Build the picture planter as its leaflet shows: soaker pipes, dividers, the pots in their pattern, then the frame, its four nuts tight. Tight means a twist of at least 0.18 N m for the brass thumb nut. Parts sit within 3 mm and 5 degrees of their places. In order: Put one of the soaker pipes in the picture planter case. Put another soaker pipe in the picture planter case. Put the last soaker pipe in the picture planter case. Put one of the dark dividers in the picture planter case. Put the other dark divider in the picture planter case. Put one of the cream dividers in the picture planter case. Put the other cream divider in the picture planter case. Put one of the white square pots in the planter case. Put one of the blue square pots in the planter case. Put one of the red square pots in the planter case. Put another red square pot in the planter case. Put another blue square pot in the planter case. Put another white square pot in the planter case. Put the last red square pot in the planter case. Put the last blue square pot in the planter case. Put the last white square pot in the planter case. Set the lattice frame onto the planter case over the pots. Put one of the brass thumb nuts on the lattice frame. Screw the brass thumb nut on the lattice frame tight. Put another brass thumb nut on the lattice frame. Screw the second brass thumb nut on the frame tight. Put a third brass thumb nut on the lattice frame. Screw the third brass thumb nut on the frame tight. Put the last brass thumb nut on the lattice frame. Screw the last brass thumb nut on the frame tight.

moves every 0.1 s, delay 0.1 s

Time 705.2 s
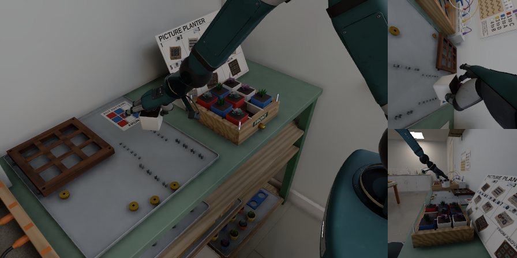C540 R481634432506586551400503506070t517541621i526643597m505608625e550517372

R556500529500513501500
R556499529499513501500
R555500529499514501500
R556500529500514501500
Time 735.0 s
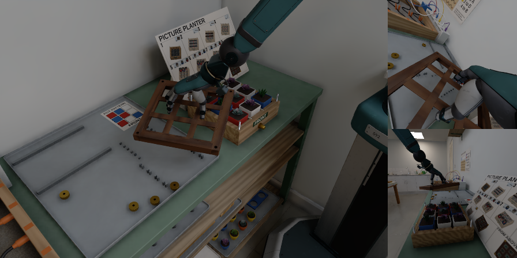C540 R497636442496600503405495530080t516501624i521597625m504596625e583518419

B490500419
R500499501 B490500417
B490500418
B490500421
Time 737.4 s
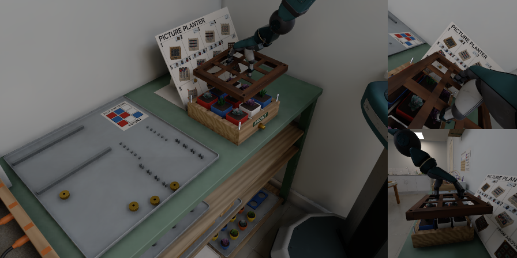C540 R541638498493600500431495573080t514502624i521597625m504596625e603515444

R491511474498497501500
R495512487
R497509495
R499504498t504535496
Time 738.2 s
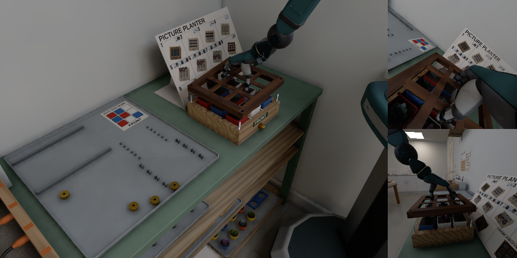C540 R536644485491600497428496570080t515502624i521597625m504596625e599517442

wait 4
R499504498499501501500
R497509496
R497511496499501501500
R498510498
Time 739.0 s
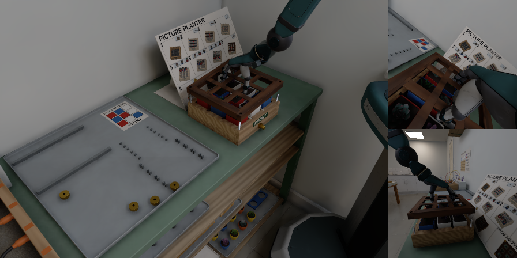C540 R535647484490599495429496570080t515502624i521597625m504596625e597519443

R499507499
R500505500
R501504500
R501504500
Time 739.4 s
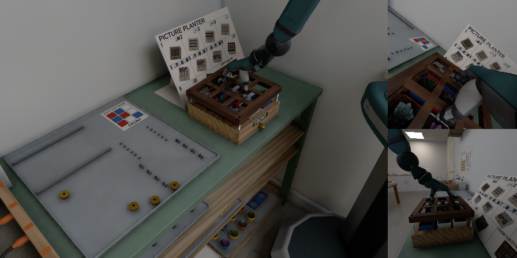C540 R535650484490599495429496571080t515502624i521597625m504596625e595520445

hold
R500500500
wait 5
R501499501
hold
hold
hold
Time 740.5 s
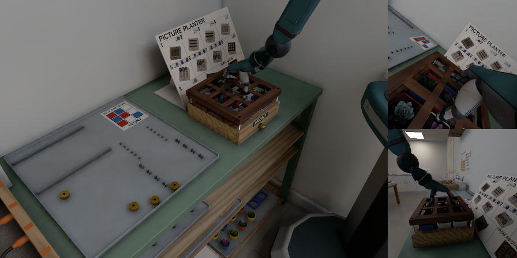C540 R535651484490599495429496571080t515502624i521597625m504596625e594521445

R502500502
R503500503501501500500
R504500504
R504500503500501500500
R503501502
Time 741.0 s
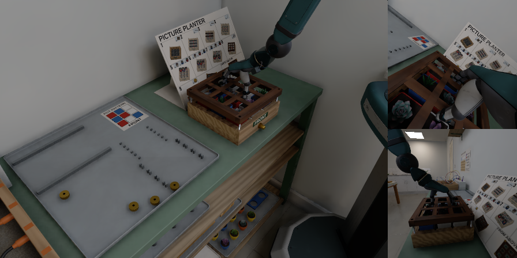C540 R536651485490599496430496571080t515502624i521597625m504596625e595521446

R501501501
R501502501
R500503501
hold
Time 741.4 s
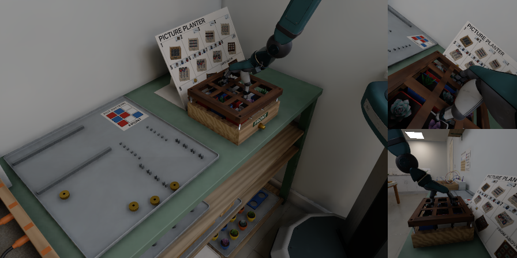C540 R537652485490599496430496572080t516502624i521597625m504596625e595521446

R501502501
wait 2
R501499501
R501498501
R501497501
R501497501501499500500
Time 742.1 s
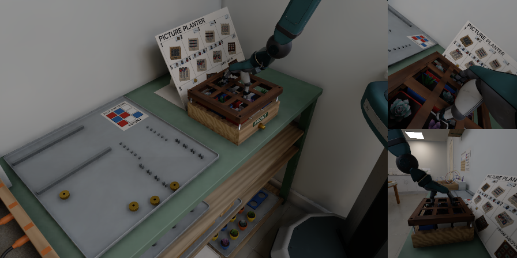C540 R537652485490599496430496572079t516503624i521597625m504596625e594522446

hold
hold
hold
R500501501
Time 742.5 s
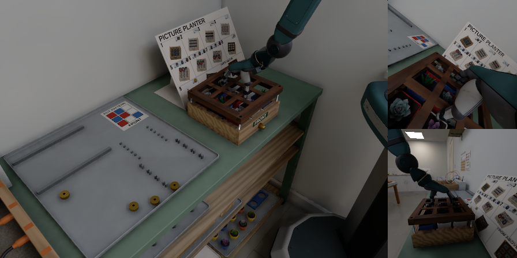C540 R537651485490599496430495571079t516503624i521597625m504596625e595521446

R500502500
hold
R501500501
R501499501
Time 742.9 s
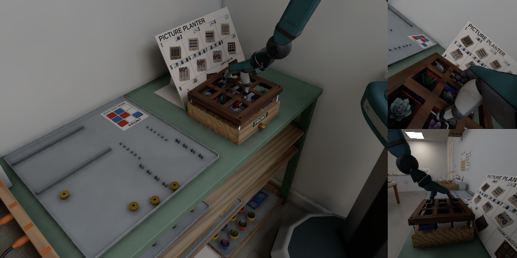C540 R536652485490599496430496571079t516503624i521598625m504596625e594522446

hold
R500499501t501526498i499480501m500491500
Rt500509500i500493501m500497500
Rt500499500i500501500m500501500
R501499500t500497500i500502500m500502500
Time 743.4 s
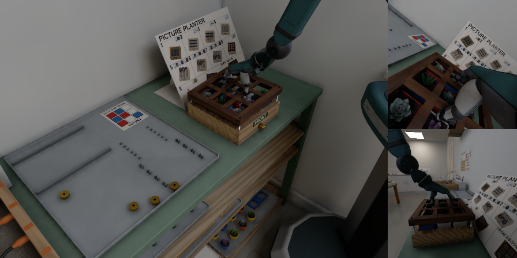C540 R536653485490599496430496571082t515502624i522599625m504597625e594522446

hold
Rm500501500
R501500500500500499500t500502500i500494500
Rt500504501i500495501m500498500
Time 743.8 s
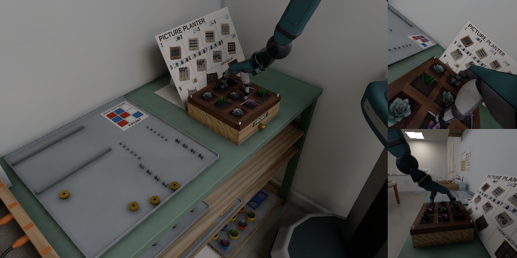C540 R536652485490599496430495571085t515499624i521600625m504599625e594522446

Rt500500501i500495500m500495500
R500500500500500500500t500499500
Rm500497500
R500498500t500504499i500494500m500494500
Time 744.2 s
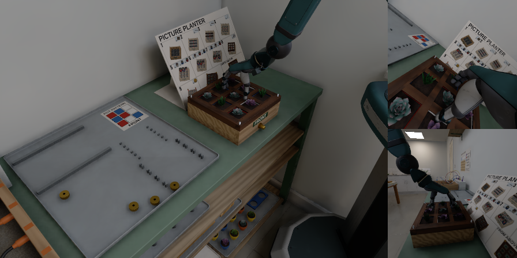C540 R537652485491599496429496571079t515500625i521594625m504595625e594522446

R500491500t500512500i500486500m500488500
R500483500t500513500m500488500
R500478500t500513500i500487500m500488500
R500479500t500510500i500495500m500490500
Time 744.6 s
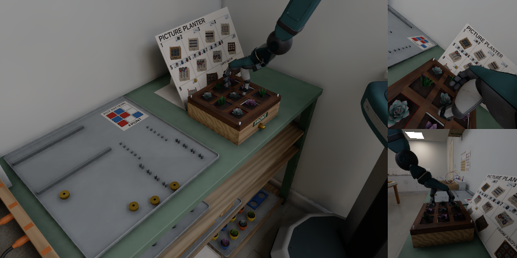C540 R537646485490599496429496571053t515512624i521580625m504582625e597518444

R500486500t500503500i500495500m500495500
Rt500502500i500497500m500496500
Rt500499500i500499500m500499500
Rt500506500i500497500m500497500
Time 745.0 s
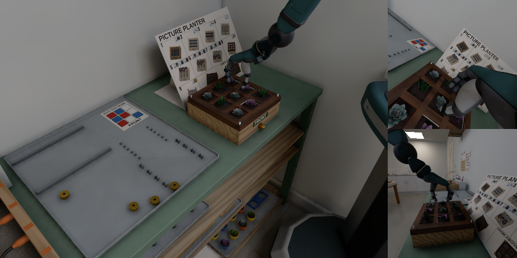C540 R537643485490599496429496571044t515517624i521575625m504576625e600516442

Rt500502500i500499500m500499500
Rt500506500i500496500m500498500
Rt500499500i500501500m500501500 B500500501
Ri500501500 B501500505
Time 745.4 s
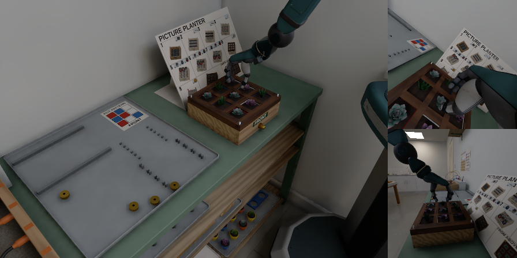C540 R537643485491599496429496571037t516521624i521573625m504574625e600516442

Rm500501500 B502500512
Rt500499500 B504500519
B505500526
B506500533
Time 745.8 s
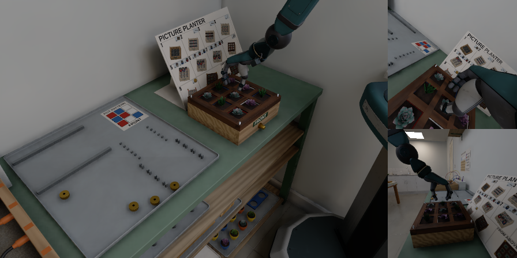C540 R532643480491599496426496567041t515519624i521574625m504575625e597516439

R500500499 B507500539
R500500499 B509500545
B510500550
R499500500 B511501555
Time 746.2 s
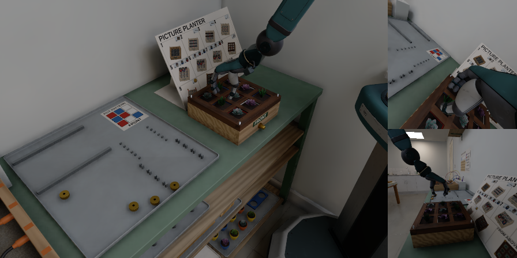C540 R522643466491599495419496559041t515519624i521574625m504575625e592516434

B511501561
B512501565
R500500499 B513501569
B515501573
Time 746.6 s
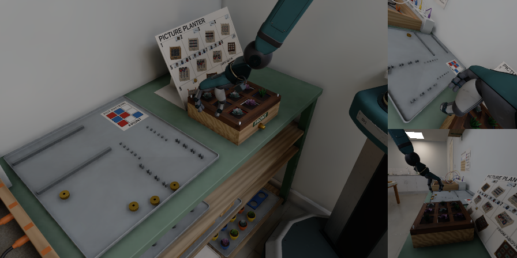C540 R510643441492599493410496544041t515519624i521574625m504575625e585516422

B515501578
B515501580
B516501583
B517501585
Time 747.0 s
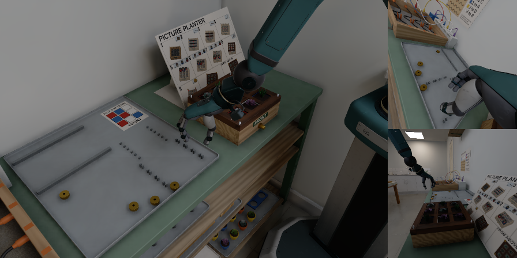C540 R501643407494599492403496522041t515519624i521574625m504575625e578516406

B517501588
R500500499 B517502589
B517502590
B517502589
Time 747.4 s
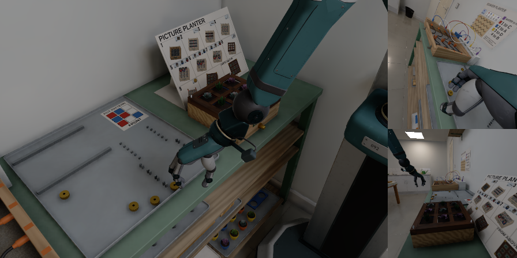C540 R500643367496599490400496497041t515519624i521574625m504575625e575516386

B517502589
B517502588
B516502586
B516502584
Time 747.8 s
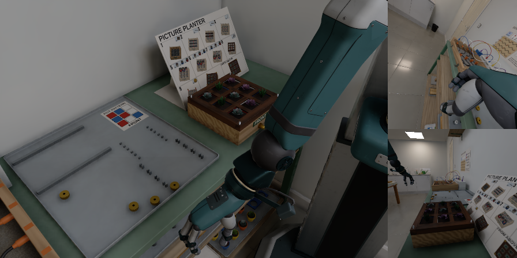C540 R509643328499599490404496471041t515519624i521574625m504575625e577516365

B516502582
B516502579
B514501575
B514501572
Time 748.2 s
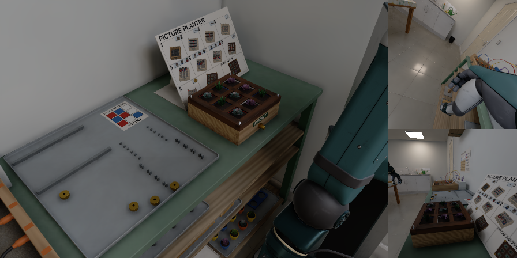C540 R527643295501599490414496450041t515519624i521574625m504575625e584516347

B513501569
B512501565
R500500500 B511501560
B511501554
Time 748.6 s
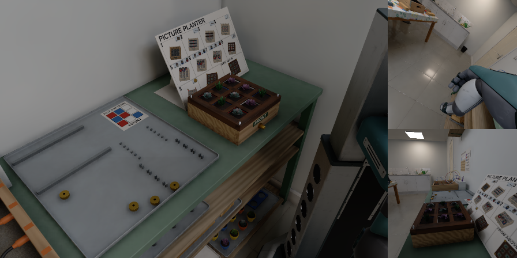C540 R549643269504599490427496432041t515519624i521574625m504575625e595516331

B510501549
B508501543
B507501538
B506501531
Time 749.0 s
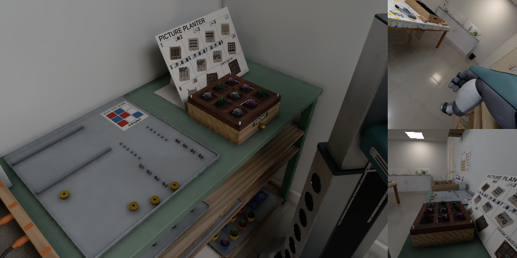C540 R565643257505599491436496423041t515519624i521574625m504575625e602516323

R500500500 B504501525
R499500500 B503501518
B502501513
hold
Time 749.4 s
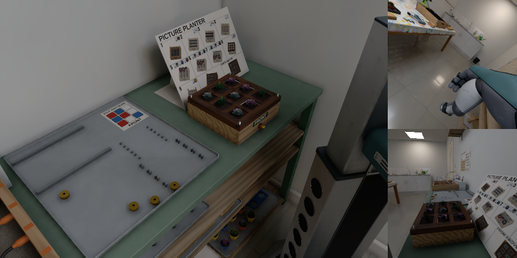C540 R571643252505599491440496420041t515519624i521574625m504575625e605516321

B501501498
B502501491
B503501483
B505501474
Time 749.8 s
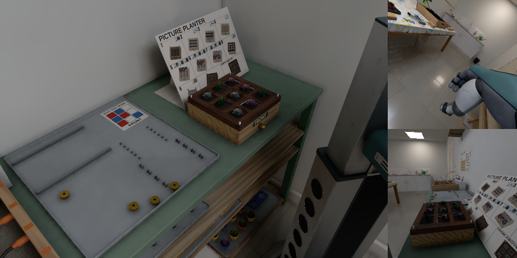C540 R570643252505599491440496420041t515519624i521574625m504575625e605516320

R499500500 B507501467
R499500500 B509500459
B510500452
B512500446
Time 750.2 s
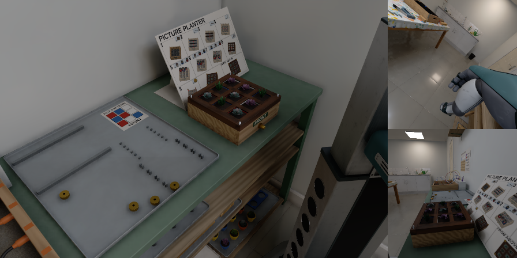C540 R556643256504599491431496428041t515519624i521574625m504575625e599516320

B513500440
R499500500 B514500433
B515500427
R499500501 B516499422
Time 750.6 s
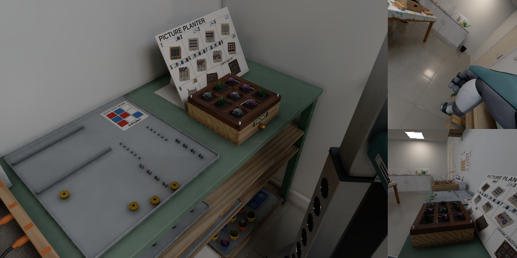C540 R536643265502599490419496441041t515519624i521574625m504575625e589516320

B517499418
B518499414
B519499411
B520499408
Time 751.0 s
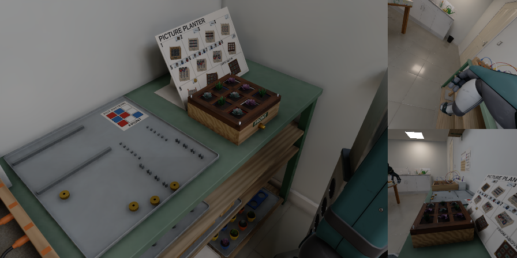C540 R516643279500599490409496458041t515519624i521574625m504575625e581516322

B520499407
R500500501 B520499405
B520498404
B520498404
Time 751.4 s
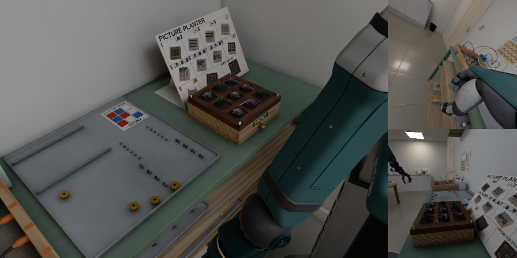C540 R493643305497600490401496486041t515519624i521574625m504575625e566516330

B520498407
B519498410
B519498412
B518498416
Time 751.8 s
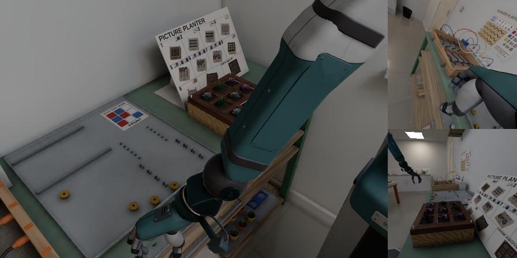C540 R481643330495600491400496508041t515519624i521574625m504575625e558516337

B517499421
R500500500 B516499425
B516499429
B514499435
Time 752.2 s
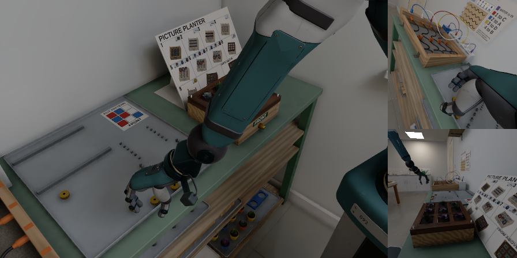C540 R475643356493599492404496529041t515519624i521574625m504575625e551516346

B513499441
B511499448
R500500500 B510499456
B508499464
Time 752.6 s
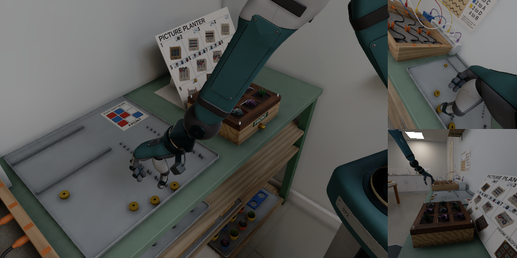C540 R473643376492600494410496544041t515519624i521574625m504575625e547516354

B507499471
B505500478
R500500499 B503500486
hold
